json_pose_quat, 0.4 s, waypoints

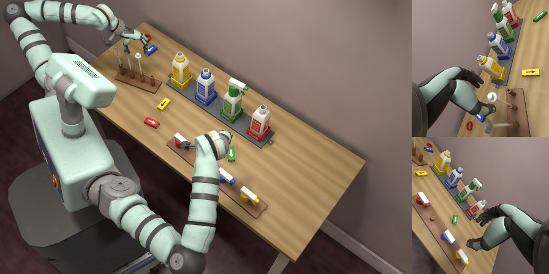R 429 -257 307, 0 0 -100, 87 50 0, 40, tips 12 13 105, 20 65 106, 6 66 105. L 416 338 213, 0 0 -100, -97 26 0, 51, tips 13 -8 104, 20 -71 105, 5 -71 106. Base. Camera 75 -755 1385, 27 45 -85, 86 -51 0
{"right": {"position": [0.429, -0.257, 0.307], "rotation": [0.001, -0.499, -0.866, 0.001], "gripper": 0.040, "thumb": [0.012, 0.013, 0.105], "index": [0.020, 0.065, 0.106], "middle": [0.006, 0.066, 0.105]}, "left": {"position": [0.416, 0.338, 0.213], "rotation": [0.000, -0.608, 0.794, -0.002], "gripper": 0.051, "thumb": [0.013, -0.008, 0.104], "index": [0.020, -0.071, 0.105], "middle": [0.005, -0.071, 0.106]}, "base": [0.000, 0.000, 0.000]}

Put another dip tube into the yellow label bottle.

{"right": {"rotation": [0.001, -0.499, -0.867, 0.000], "gripper": 0.041, "thumb": [0.013, 0.012, 0.105]}, "left": {"position": [0.417, 0.338, 0.192], "rotation": [0.001, -0.606, 0.795, 0.000], "gripper": 0.033, "thumb": [0.012, -0.015, 0.105], "index": [0.020, -0.065, 0.106], "middle": [0.005, -0.063, 0.106]}}
